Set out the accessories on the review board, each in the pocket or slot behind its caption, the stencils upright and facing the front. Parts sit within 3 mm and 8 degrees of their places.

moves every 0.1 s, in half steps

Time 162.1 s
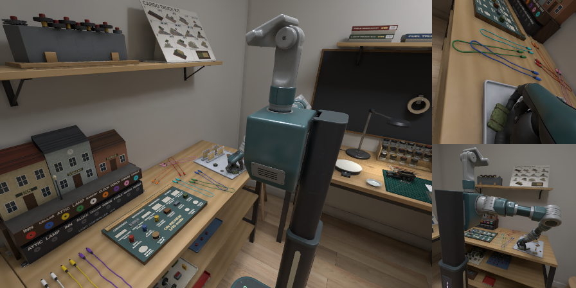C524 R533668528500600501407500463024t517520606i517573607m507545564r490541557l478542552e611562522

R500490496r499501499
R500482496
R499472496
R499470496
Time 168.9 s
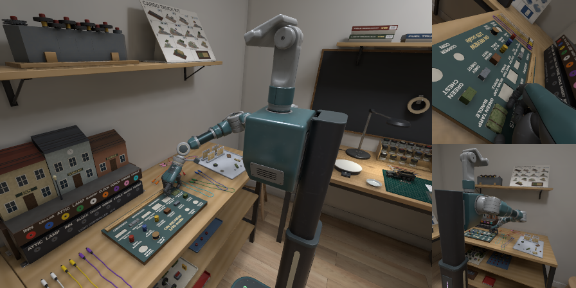C524 R451663471500600500447500415030t516516607i516578607m507543574r490540566l479540559e533584518

hold
R501500497
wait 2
R502490499
R506480504500502500500t500502500i500497500
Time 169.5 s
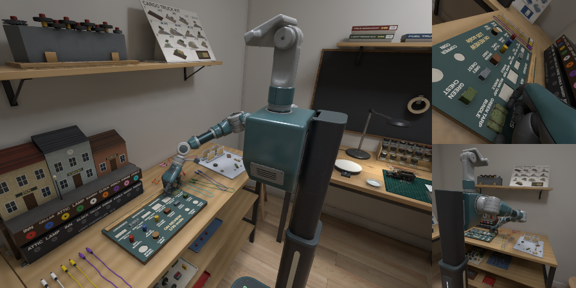C524 R451662471500600500447500415030t516516607i516578607m507543574r490540566l478539560e534584518

R517474523500510500500i500498500
R533478543500520500500t500504499i500496499m500500497r500500498l501501498
R548486566500530500500t501502500i499500500m499500500r500499500l501500500e565470538
R557492579500536500500t500503500i500498500m500500499r500500499l501500499e580472539
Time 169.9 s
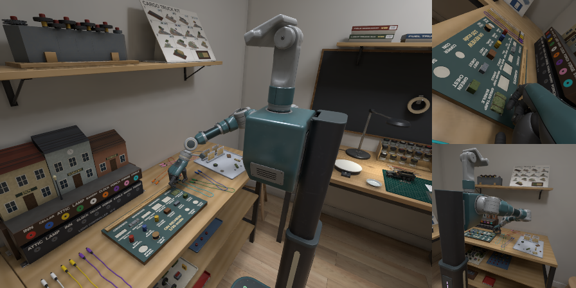C524 R458659481499600500435500424025t516519606i516575607m506543573r490540565l479539559e542579524

R560494587500538500500t500501500i500499501m500500502r500500501l500500501e587474534
R563496585500540500500i500498500m500500501
R562494586500540500500i500500501
R562494586502540499500i500501500
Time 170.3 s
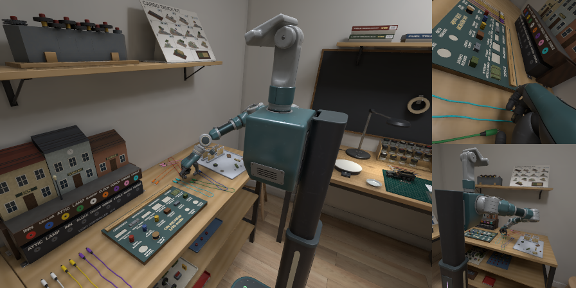C524 R471658499499600500416499445023t516520606i516574608m506543574r490540566l479539560e560574530

R562494588502538499500i500501500
R562494588500538500500e579478507
R562494588500540500500e572476503
R560494587500540500500
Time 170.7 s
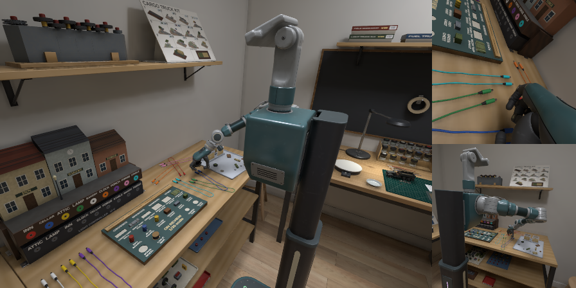C524 R483657518499600501405500470024t516520606i516574608m506543574r490540566l479539560e577570531

R562494586500540500500
R562494586500540500500
R561494584501538497500
R558494581502536499500
